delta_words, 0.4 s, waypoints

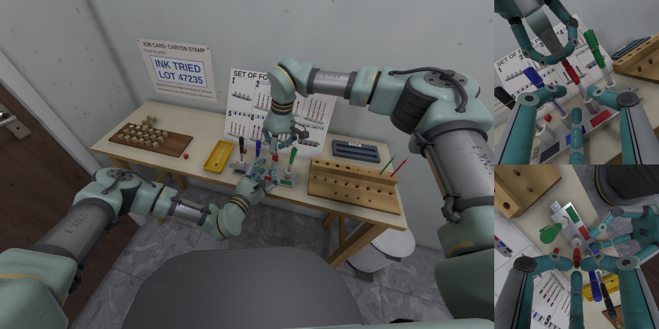R 95 451 469, 0 100 0, -99 0 -17, 13, tips 0 -15 133, 13 7 132, -13 7 132. L 65 511 433, 53 0 85, 85 0 -53, 37, tips 0 26 146, 23 -13 147, -23 -13 146. Base. Camera 594, 0 75 66, 100 0 0

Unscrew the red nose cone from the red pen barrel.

R down 10 cw 46 close 1t500500500i500500500m500500500 L right 0 tipaway 0t500501500i500500500m499500500 B500500500
